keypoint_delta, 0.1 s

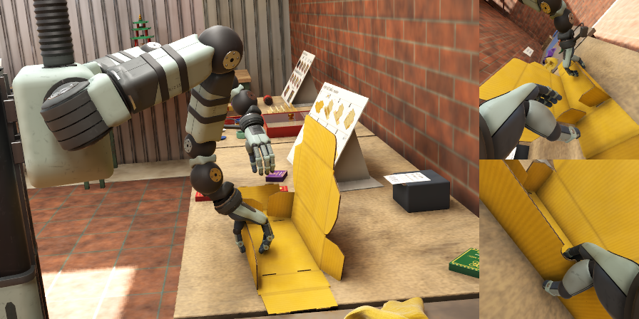R -7 522 1236, -2 100 0, 98 2 20, 30, tips 13 16 104, 16 62 105, 3 56 105, -10 52 102. L 19 409 1470, 6 99 -16, -27 17 95, 61, tips 13 -4 104, 18 -76 105, 3 -80 105, -10 -81 102. Base. Camera 537, -2 25 97, 100 7 0

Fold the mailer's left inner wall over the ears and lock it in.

R499512503494497497485501495t500501500i502495500m500500500r500499500 L499505520504497489493505521t500492500i500507500m500511500r500511500
